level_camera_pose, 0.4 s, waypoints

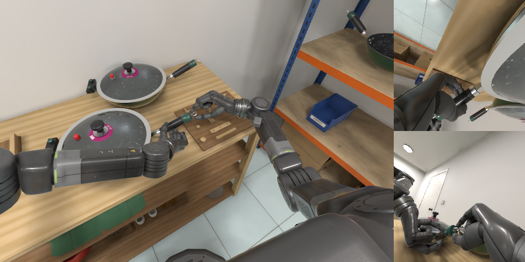R -4 478 481, -87 45 -19, -49 -83 28, 7, tips 15 31 124, 15 62 126, 7 44 74, -10 40 66, -21 39 60. L -97 525 452, -13 2 99, -46 -89 -4, 24, tips 15 -27 124, 24 -66 126, 7 -66 125, -10 -43 55, -22 -42 51. Base. Head -22 50. Camera 632, 0 77 64, 100 0 0
R499619370413545481451417528007t500500500i500500500m500500500r500500500l500500500 L476631363487502599454411496024t500500500i500500500m500500500r500500500l500500500 B500500500 E500500

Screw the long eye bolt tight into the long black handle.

R499620370413545481452425545000t500506500i501492500r500500499 L476631363487502599454411496009t502485496i500506498m500511495r500501500
